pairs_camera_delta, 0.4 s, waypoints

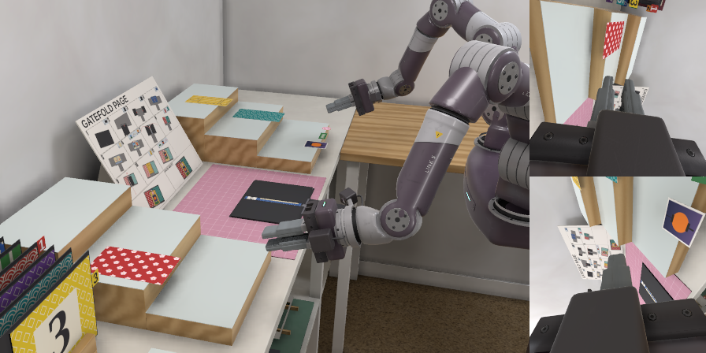R 200 -208 1795, -94 32 14, 35 85 40, 0. L 13 108 1031, -93 17 33, -28 -90 -33, 14. Base. Camera 713, 2 -91 -41

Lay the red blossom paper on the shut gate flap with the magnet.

R: position x=+40 y=-53 z=+68 rotation rx=-1.0 ry=+11.6 rz=+9.2 grip=+1 | L: position x=+0 y=+0 z=+0 rotation rx=+0.0 ry=+0.0 rz=-0.1 | base forward=+0 left=+0 turn_left=+0.0
